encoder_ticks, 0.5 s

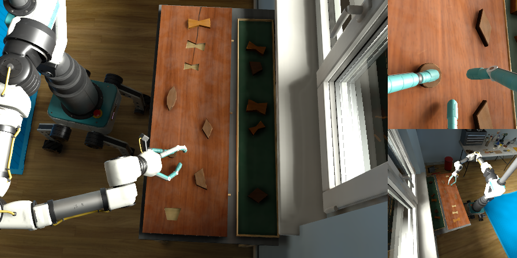R joints 93 87 -97 115 -80 42 -144, 541 -264 55, 44 45 -78, 89 -35 30, 46, tips 0 -28 199, 25 15 199, -27 15 199. Torso joints 225. Base. Camera 660 -573 1377, -6 30 -95, 98 22 0
3106,3039,947,3355,1135,2524,409,46,0,-28,199,25,15,199,-27,15,199,225,0,0,2048

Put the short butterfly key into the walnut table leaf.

3142,2955,965,3313,1116,2547,475,28,0,-21,199,19,11,199,-20,12,199,225,0,0,2048
